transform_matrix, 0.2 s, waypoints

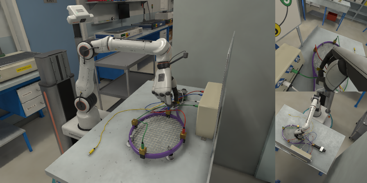R 646 52 140, 31 29 -90, -1 -95 -31, 0, tips 24 52 155, 26 78 157, 9 64 88, -14 61 79, -31 60 72. Base. Camera 870 -755 619, -43 79 -44, 89 46 -5
matrix: 0.951 -0.005 0.310 0.646 -0.101 -0.951 0.292 0.052 0.293 -0.308 -0.905 0.140; gripper: 0.000; thumb: 0.024 0.052 0.155; index: 0.026 0.078 0.157; middle: 0.009 0.064 0.088; ring: -0.014 0.061 0.079; little: -0.031 0.060 0.072
base: 0.000 0.000 0.000

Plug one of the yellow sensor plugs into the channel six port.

matrix: 0.952 -0.017 0.304 0.657 -0.109 -0.951 0.290 0.052 0.284 -0.309 -0.908 0.133; thumb: 0.025 0.058 0.152; index: 0.027 0.072 0.155; middle: 0.009 0.065 0.088; ring: -0.015 0.062 0.078
